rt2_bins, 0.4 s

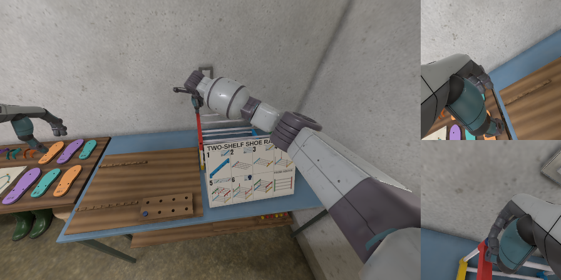R 937 -28 211, 2 1 -100, 97 -25 1, 0, tips 24 50 131, 29 63 133, 9 55 82. L 615 511 335, -3 -2 -100, -100 -1 3, 70, tips 21 -13 153, 30 -103 154, 6 -103 155. Base. Head -7 43. Camera 169 -10 691, 72 -9 -69, -12 -99 0

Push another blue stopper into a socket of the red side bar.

0 128 128 130 128 128 128 255 127 124 132 127 132 132 128 129 126 128 128 128 128 128 128 105 128 128 128 128 128 128 128 128 128 128 128 128 128 128
